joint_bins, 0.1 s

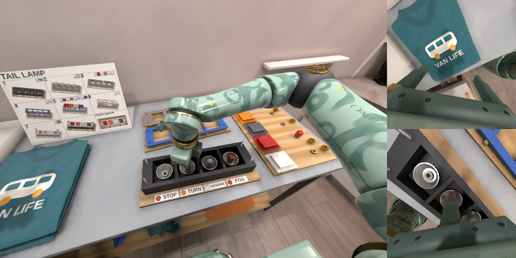R joints 107 24 -99 116 -121 98 5, 424 -54 849, 1 0 -100, 84 -54 1, 0. L joints 112 83 -77 110 152 -140 41, 423 445 994, 0 0 -100, -66 -75 -1, 110. Torso joints 210. Base. Head -14 46. Camera 200 -20 1245, 68 -17 -71, -25 -97 0

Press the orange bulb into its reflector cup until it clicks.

131 129 130 130 130 130 128 35 129 129 128 130 129 127 129 255 128 128 128 128 128 128
